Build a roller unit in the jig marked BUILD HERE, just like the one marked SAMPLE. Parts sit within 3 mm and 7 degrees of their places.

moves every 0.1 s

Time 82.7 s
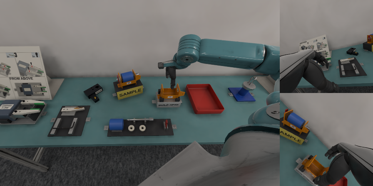C547 R537600359505599489498511599071t515504624i521590626m504589625e604546314 L389594280530589535543521412074t515498625i521408626m504409625e385566170 E467548

B497495492
B492488478
B487479462
B483471449
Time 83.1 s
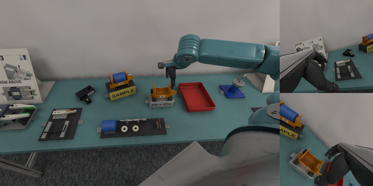C547 R541598362506599489499511599071t515504624i521590626m504589625e609545317 L393592283530589535543521412074t515498625i521408626m504409625e389564173 E467548

B479466440
B477464434
B476463432
B477464434
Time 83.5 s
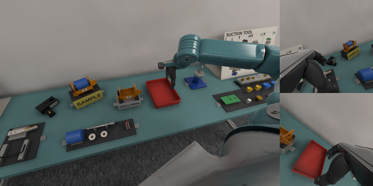C548 R543602360505599489501511599071t515504624i521590626m504589625e609549313 L393596284531589534541520411074t515498625i521408626m504409625e386568174 E467548

B479467440
B482472449
B487479461
B492488476
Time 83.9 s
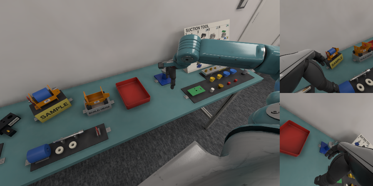C548 R537600361505599489500511599071t515504624i521590626m504589625e603547315 L387594285530589535541521411074t515498625i521408626m504409625e381567174 E467548

B497496491
hold
hold
hold
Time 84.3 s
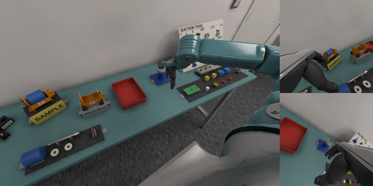C548 R534600362505599489499511599071t515504624i521590626m504589625e602547316 L386595283530589535543521412074t515498625i521408626m504409625e381567173 E467548

hold
hold
hold
L500505500t500499500i500501500m500501500
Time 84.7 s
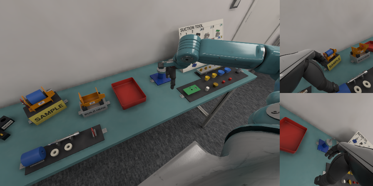C548 R534600362505599489499511599071t515504624i521590626m504589625e601547316 L386595283530589535543521412074t515498625i521408626m504409625e381567173 E467548

L500511500t500496500i500502500m500502500
L499520500t500500499i500501500m500501500
L498528500t500495500i500503500m500502500
L499534500t500501500i500500499m500499500
